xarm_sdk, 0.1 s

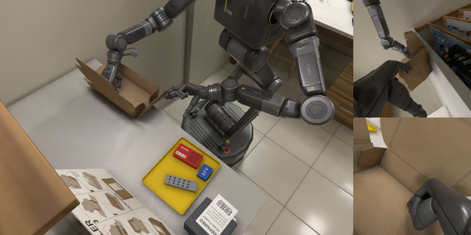R 602 -136 845, 1 21 -98, 86 50 12, 0, tips 21 44 80, 17 48 124, 6 43 74, -10 40 66, -22 39 60. L 449 124 919, 96 6 -28, -8 100 -6, 96, tips 15 12 123, 24 -106 124, 6 -106 125, -10 -40 66, -21 -39 60. Base. Camera 786 615 1664, -33 -48 -81, -83 56 1
right.set_servo_cartesian([602.3, -135.6, 844.8, 173.0, -9.9, 121.7])
right.set_gripper_position(0)
right.move_thumb(21.0, 44.1, 80.4)
right.move_index(17.2, 47.8, 124.5)
right.move_middle(6.2, 43.4, 74.1)
right.move_ring(-10.1, 39.7, 66.5)
right.move_little(-22.2, 38.7, 59.6)
left.set_servo_cartesian([449.5, 123.7, 919.1, -168.0, 73.1, -164.1])
left.set_gripper_position(850)
left.move_thumb(14.7, 12.4, 122.9)
left.move_index(23.8, -106.0, 124.2)
left.move_middle(6.2, -105.8, 125.5)
left.move_ring(-9.9, -39.9, 66.2)
left.move_little(-21.5, -38.9, 59.6)
base.move(0.0, 0.0, 0.0)

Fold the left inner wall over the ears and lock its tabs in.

right.set_servo_cartesian([600.0, -135.7, 833.0, 174.0, -10.0, 121.6])
right.move_thumb(21.0, 44.3, 80.5)
right.move_index(14.4, 62.4, 127.0)
right.move_middle(6.6, 44.0, 74.0)
right.move_ring(-10.1, 39.7, 66.4)
right.move_little(-21.9, 38.9, 59.8)
left.set_servo_cartesian([450.5, 120.3, 918.9, -167.0, 72.1, -163.6])
left.set_gripper_position(849)
left.move_thumb(14.9, 11.6, 123.3)
left.move_index(23.4, -105.4, 124.7)
left.move_middle(5.5, -106.6, 125.3)
left.move_ring(-10.1, -40.1, 65.8)
left.move_little(-22.0, -38.8, 60.0)
base.move(0.0, 0.1, 0.0)
